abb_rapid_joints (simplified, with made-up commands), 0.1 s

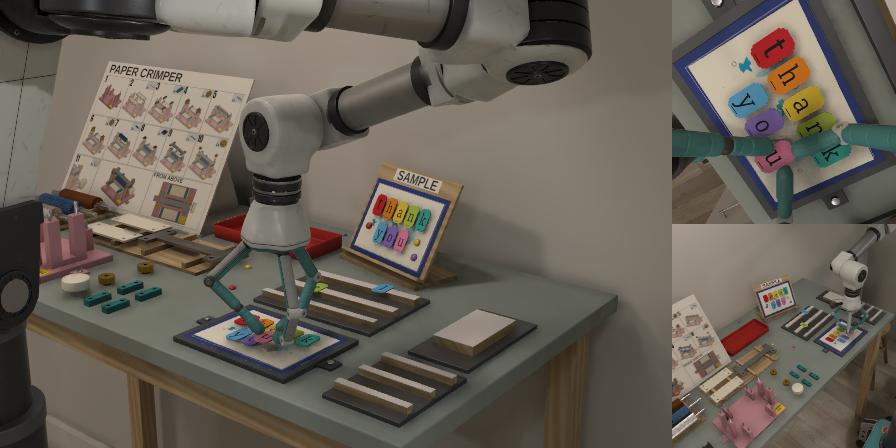R joints 82 41 -112 113 -106 66 -37, 365 -99 3, -2 4 -100, 39 -92 -5, 19, tips 0 -16 167, 12 7 166, -15 9 167. Torso joints 455. Base. Camera -517 -753 510, 81 51 -29, 53 -85 0
MoveAbsJ [81.8,41.3,-111.9,112.7,-105.9,65.7,-37.5], v10, fine, tool0;
g_MoveTo 19.2;
Set_thumb [0.0,-16.5,167.0];
Set_index [11.9,7.3,166.0];
Set_middle [-14.8,9.4,166.8];
Set_torso [454.9];
Set_base [0.0,0.0,0.0];

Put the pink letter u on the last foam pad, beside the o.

MoveAbsJ [81.2,41.2,-111.9,112.3,-106.3,65.3,-36.7], v30, fine, tool0;
g_MoveTo 15.5;
Set_thumb [0.0,-14.5,166.1];
Set_index [11.9,7.0,165.1];
Set_middle [-13.4,6.6,165.8];
Set_base [-0.1,0.0,0.0];
